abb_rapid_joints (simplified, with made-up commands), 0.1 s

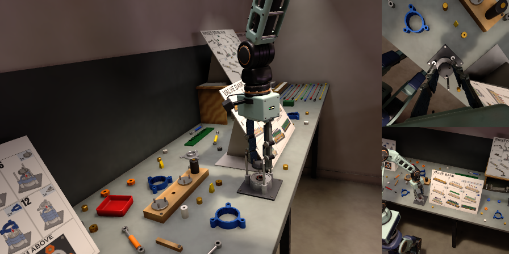R joints 10 23 -16 130 13 28 -95, 361 -147 91, 0 0 -100, 86 -51 0, 44. Torso joints 391. Base. Camera 181 474 411, 50 -80 -31, -86 -49 -12
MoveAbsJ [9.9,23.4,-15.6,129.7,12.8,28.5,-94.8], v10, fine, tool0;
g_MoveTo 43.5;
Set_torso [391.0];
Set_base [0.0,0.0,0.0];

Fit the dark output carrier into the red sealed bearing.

MoveAbsJ [10.5,24.4,-14.8,130.0,13.5,26.9,-95.4], v80, fine, tool0;
g_MoveTo 33.9;
Set_base [-0.1,0.0,0.0];
